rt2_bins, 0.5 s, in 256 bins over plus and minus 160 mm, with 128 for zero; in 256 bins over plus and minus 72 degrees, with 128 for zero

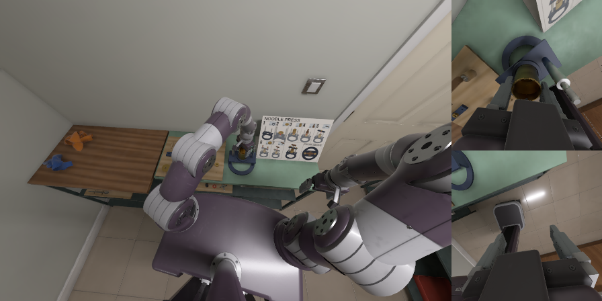R 257 -294 331, 0 0 -100, 0 -100 0, 94. L 488 20 157, -1 0 -100, -65 -76 0, 57. Camera 8 14 932, 51 12 -85, 23 -97 0

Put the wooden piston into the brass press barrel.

0 128 128 128 128 128 128 0 128 128 141 128 128 128 75
